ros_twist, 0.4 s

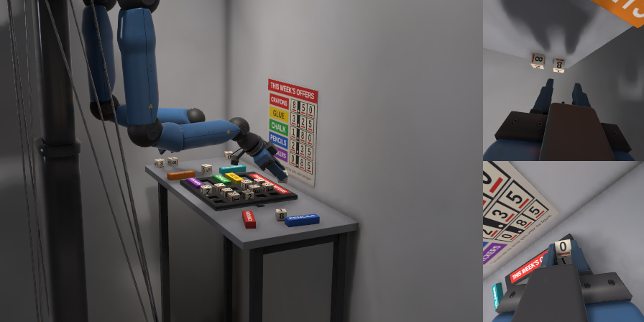R 558 -154 97, 71 2 -71, -30 -90 -33, 29. L 341 348 87, -22 74 -63, -96 -26 3, 39. Base. Camera -440 -1949 663, 42 87 -25, 90 -43 1

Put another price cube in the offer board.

right_twist: {linear: {x: -0.027, y: 0.074, z: -0.066}, angular: {x: -0.74, y: -0.02, z: 0.70}}
right_gripper: {position: 0.024}
left_twist: {linear: {x: -0.004, y: 0.119, z: -0.047}, angular: {x: 0.31, y: 0.03, z: 0.06}}
left_gripper: {position: 0.039}
cmd_vel: {linear: {x: 0.000, y: 0.000}, angular: {z: 0.000}}
